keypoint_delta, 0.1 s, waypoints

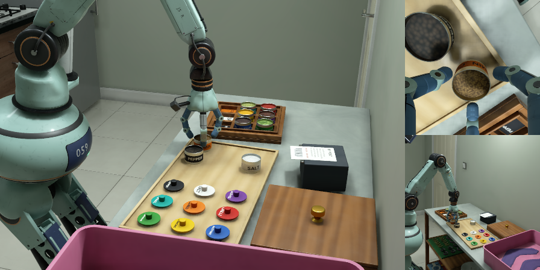R 1 634 1350, 1 100 0, -5 0 100, 61, tips 0 -38 147, 34 19 147, -33 20 147. Base. Camera 1484, 0 42 91, 100 0 0

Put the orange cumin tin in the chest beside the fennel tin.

R500503500500499515500499485t500510500i492496500m508496500 B499500500
